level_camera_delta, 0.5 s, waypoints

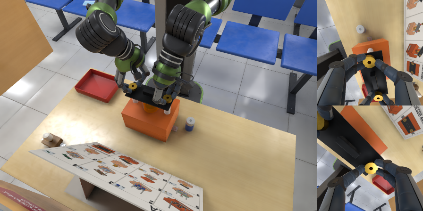R -95 502 431, -4 100 -2, -89 -4 -45, 20, tips 0 -19 145, 12 18 146, -12 18 146. L 19 500 377, 3 100 3, -66 4 -75, 20, tips 0 19 145, 12 -18 146, -12 -19 146. Base. Camera 693, -1 82 57, 100 2 0

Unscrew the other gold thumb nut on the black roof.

R500499498500593500508t500496500i500504500m500503500 L500500502500593499507t500504500i500497500m500497500 B500500500
